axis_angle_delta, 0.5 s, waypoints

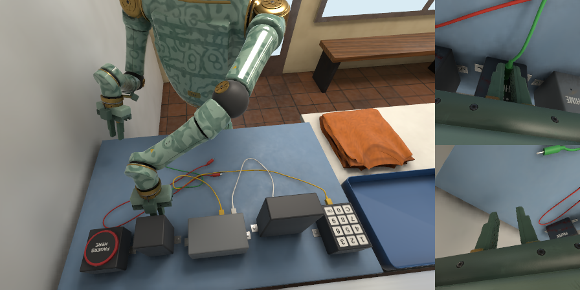R 431 -184 126, 42 0 -91, 1 100 1, 28. L 620 101 49, 32 17 -93, -48 88 0, 11. Base. Camera 724 363 709, -54 -25 -80, -39 92 -2

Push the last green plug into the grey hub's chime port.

right position: -0.1 0.0 0.0
left position: -0.7 -0.4 1.8; rotation: -0.03 0.07 -1.00 0.5; gripper: 2.4
base: 0.0 0.0 0.0
